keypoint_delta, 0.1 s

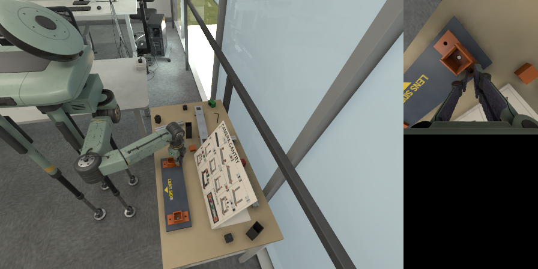R -96 898 576, 0 100 0, 50 0 86, 13. Base. Camera 939, 3 76 65, 100 -4 0

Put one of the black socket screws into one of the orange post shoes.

R502500504514500484484500515 B500500500
